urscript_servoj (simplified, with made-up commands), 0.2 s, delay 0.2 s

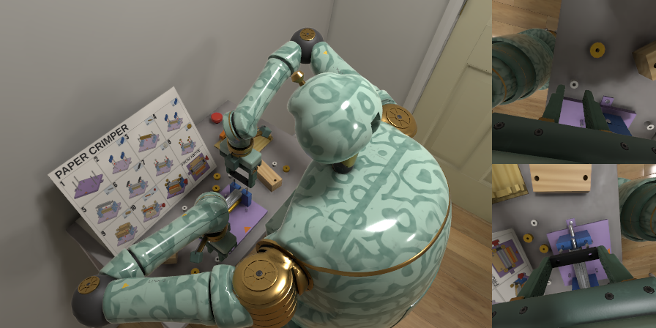R joints 112 23 -107 121 120 -88 32, 376 -57 135, 0 0 -100, -100 1 0, 72. L joints 85 41 -100 139 101 -104 42, 301 139 55, 0 0 -100, 100 -1 0, 30. Torso joints 285. Base. Camera -37 448 996, 39 -50 -78, -78 -62 1
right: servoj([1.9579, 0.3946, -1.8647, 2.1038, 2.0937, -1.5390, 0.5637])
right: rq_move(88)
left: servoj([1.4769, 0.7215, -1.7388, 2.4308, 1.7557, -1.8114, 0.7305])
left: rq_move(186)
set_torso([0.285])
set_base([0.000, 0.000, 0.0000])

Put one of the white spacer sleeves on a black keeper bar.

right: servoj([1.9479, 0.3951, -1.8680, 2.1017, 2.0810, -1.5349, 0.5599])
right: rq_move(114)
left: servoj([1.4636, 0.7215, -1.7419, 2.4240, 1.7390, -1.8074, 0.7239])
